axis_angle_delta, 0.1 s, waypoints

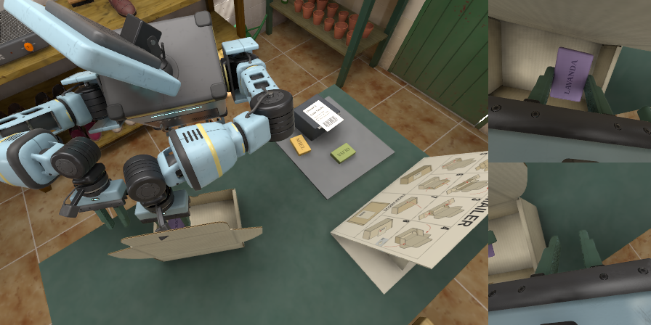R 494 -186 120, 43 -2 -90, -6 -100 0, 31. L 536 -34 115, 18 -1 -98, -7 -100 0, 46. Base. Camera 748 141 734, -49 5 -87, 21 98 -7

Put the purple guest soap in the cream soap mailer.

right position: 0.1 0.0 0.0; rotation: -0.38 -0.92 0.06 0.5
left position: 0.8 -2.0 -8.1; rotation: -0.31 -0.22 -0.92 0.9; gripper: 4.3
base: 0.1 0.0 0.0
